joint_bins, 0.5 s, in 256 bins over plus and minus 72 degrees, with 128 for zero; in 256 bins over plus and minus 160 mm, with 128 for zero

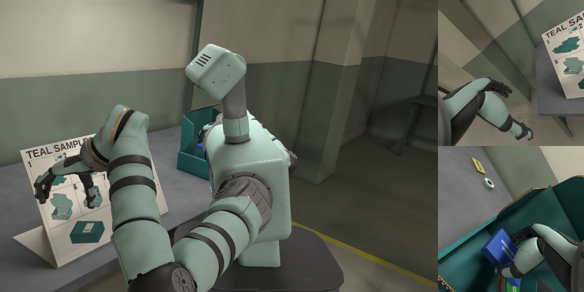R joints -46 24 85 124 103 -92 17, 69 -627 899, -5 -14 -99, 82 -57 4, 49, tips 13 9 104, 18 70 105, 4 70 105. L joints 64 78 -7 135 122 -118 102, 439 220 1052, 5 -15 -99, -99 10 -6, 75, tips 13 5 104, 18 -83 106, 3 -83 106. Torso joints 154. Base. Camera 284 960 1441, -15 -93 -32, -98 12 14

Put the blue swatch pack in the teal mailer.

136 124 120 126 116 131 122 109 128 128 128 128 128 128 128 128 128 128 128 128 128 128 128 128 237 128 128 128 128 128 128 128 128 128 128 128 128 128
